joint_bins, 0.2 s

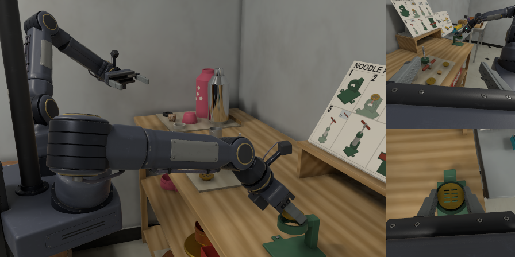R joints 117 52 91 110 90 -34 23, 385 -580 111, 65 -23 -72, -33 -94 0, 48. L joints 40 23 15 97 51 91 51, 428 214 285, 7 -99 -13, -100 -6 -5, 110. Torso joints 462. Base. Camera -262 -1044 546, 59 75 -30, 79 -61 0

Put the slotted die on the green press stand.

127 128 126 128 126 129 130 143 128 128 128 128 128 128 128 255 128 128 128 128
